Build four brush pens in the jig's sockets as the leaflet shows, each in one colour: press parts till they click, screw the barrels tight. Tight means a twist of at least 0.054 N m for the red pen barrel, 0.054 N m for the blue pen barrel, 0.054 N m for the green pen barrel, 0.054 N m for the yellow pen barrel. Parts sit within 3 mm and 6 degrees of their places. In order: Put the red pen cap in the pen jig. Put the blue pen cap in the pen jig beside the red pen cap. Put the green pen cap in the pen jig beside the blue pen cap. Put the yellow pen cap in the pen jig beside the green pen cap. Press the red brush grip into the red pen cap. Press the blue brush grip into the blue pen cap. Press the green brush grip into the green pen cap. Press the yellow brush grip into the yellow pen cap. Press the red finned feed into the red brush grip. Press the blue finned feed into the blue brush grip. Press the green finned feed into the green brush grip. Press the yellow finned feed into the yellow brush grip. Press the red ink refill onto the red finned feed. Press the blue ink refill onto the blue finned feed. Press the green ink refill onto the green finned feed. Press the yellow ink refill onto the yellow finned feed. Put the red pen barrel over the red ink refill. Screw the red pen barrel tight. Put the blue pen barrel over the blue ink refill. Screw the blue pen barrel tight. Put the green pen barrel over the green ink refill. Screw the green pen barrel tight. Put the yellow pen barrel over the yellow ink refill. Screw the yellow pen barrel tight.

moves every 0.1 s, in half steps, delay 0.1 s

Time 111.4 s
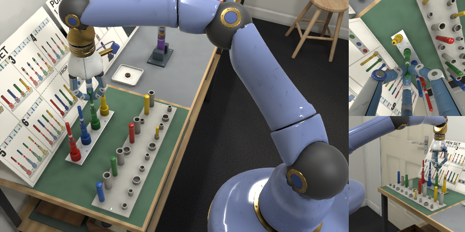C549 R454664408500600500520500402004t500491646i510506646m491505646e535596396

hold
R500500500
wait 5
R500502500t500504498i494497497m506497497
Rt500501500i499500500m501500500
Rt500499500i501500500m499500500
R500500500t500498500i501501500m499501500
R500496500t500498500i502501500m498501500
R501488498t500497500i502501500
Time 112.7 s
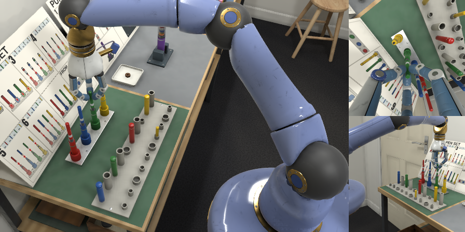C549 R454664408500600500520500402007t500490647i511507646m490506646e535596396

R504464498t500494500i505503500m495503500
R511444498t500494500i503502500m496502500
R548460493
R588496486
R609526484
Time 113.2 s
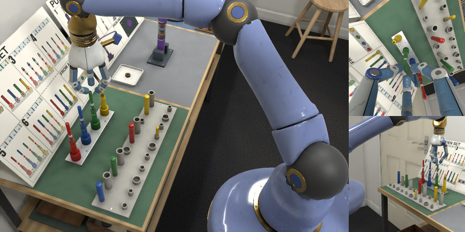C549 R458656407500600500520500402018t500483647i515509646m485509646e539591396

R609542481
R603554482e590470510
R602558484
R598566486
R591572485
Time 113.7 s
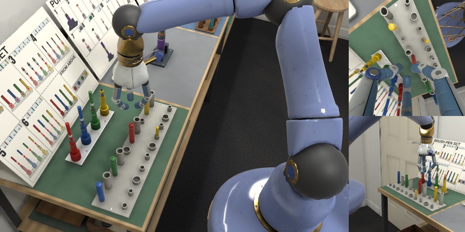C549 R485666403499600501520501402019t500482647i515509646m485509646e564582399

R570576487
R547578490
R524566495
R508550499
R501526498
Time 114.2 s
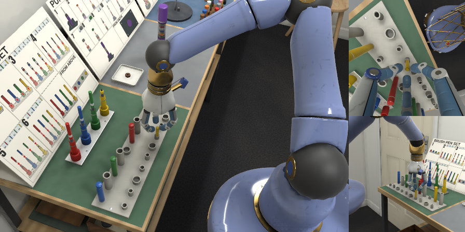C549 R501685400500600500520500402019t500482647i515509646m485509646e573584403

hold
R500500500
hold
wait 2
R499500502t500505500i496497500m504498500
hold
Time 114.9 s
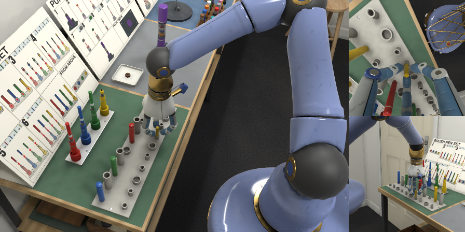C549 R501689400500600500520500402019t500482647i515509646m485509646e572586404

R499502502t500505500m504498500
Rt500505500i496498500m504498500
Rt500505500i496498500m504498500
R500496500t500505500i496498500m504497500
R500480500t500502498i497498498m503498498
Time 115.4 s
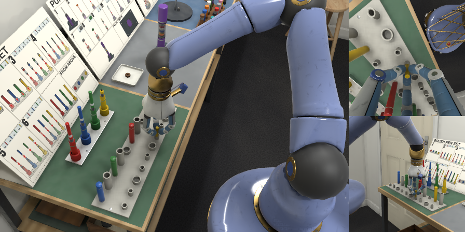C549 R501689401500600500520500402007t500490647i510506647m490506647e571586404

R498458503t500505496i493496495m507496495
R482436511t500508495i489493493m511494493
R459424522
R437426531
R425432537
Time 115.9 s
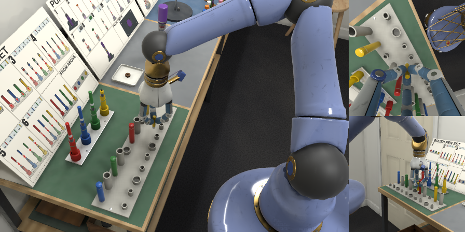C549 R497677403500600500520500402004t500491646i509505646m491505646e572583401

R416440542
R412448544
R408456546
R408462546
R412472544
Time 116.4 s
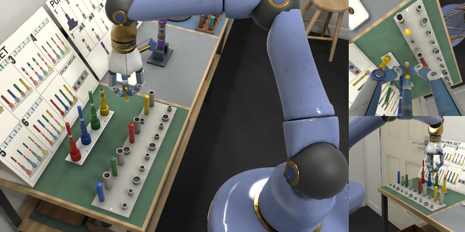C549 R476662413500600499520499402004t500491646i509505646m491505646e556588402

R424484538
R447502528
R468514516
hold
R496506502
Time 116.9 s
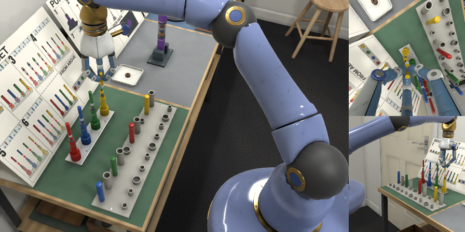C549 R460659422500600499520499402004t500491646i509505646m491505646e537598399

hold
R500500500502500501500
hold
hold
R500500500
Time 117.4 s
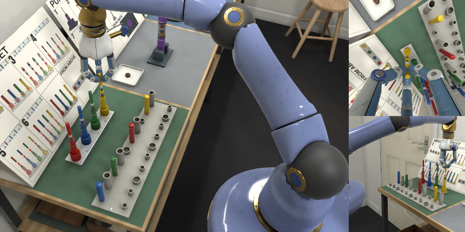C549 R459660422500600500520500402004t500491646i509505646m491505646e537598399

R500504500
R503506500
R503508500
R500508500
R500508500
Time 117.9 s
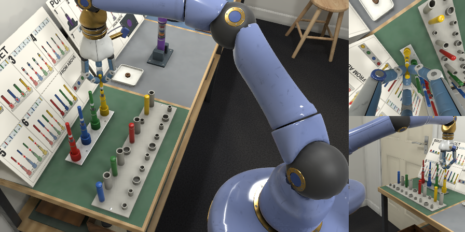C549 R459661422500600500520500402004t500491646i509505646m491505646e538598399

R500508500
R500508503
R499508502
R499506502
R500506500
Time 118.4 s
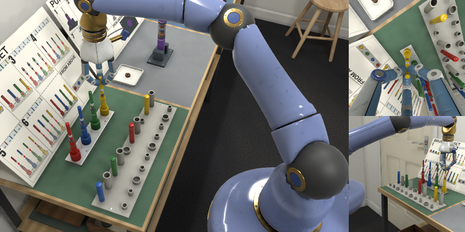C549 R459663422500600500520500402004t500491646i509505646m491505646e538599400

hold
R500506500
hold
hold
R500500500
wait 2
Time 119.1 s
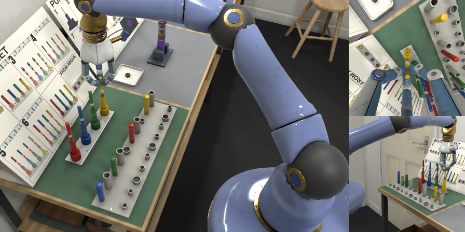C549 R459664422500600500520500402004t500491646i509505646m491505646e538599400

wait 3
R502502501t500504498i495497497m505497497
Rt500501500i499500500m501500500
Rt500499500i501500500m499500500
R500500500t500498500i501501500m499501500
R500496500t500498500i502501500m498501500
R500488500t500497500i503501500m498501500
R500464500t500491500i507504500m493504500
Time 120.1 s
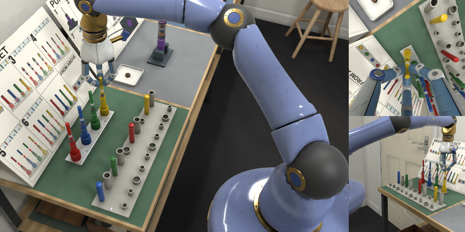C549 R459664422500600500520500402009t500488646i511506646m489506646e538599400

R505446494t500491500
R528460466i505503500
R554490438
R569522424
R569544424
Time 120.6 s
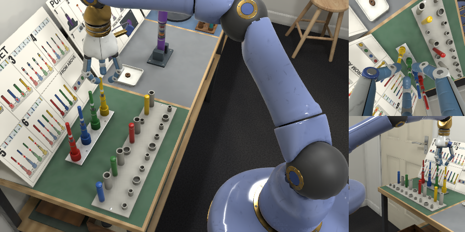C549 R465656416499600501520501402025t500479646i518510646m482510646e545592399

R567560427
R560566433
R548572446
R534572461e510504507
R520562480e500512507
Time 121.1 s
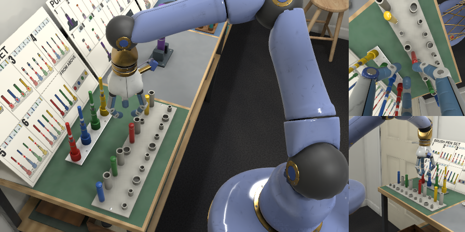C549 R480671399499600502520502402026t500479646i518510646m482510646e559586401

R508546493e494516508
R501526498e494514508
Re498504503
R500500500
R500500500
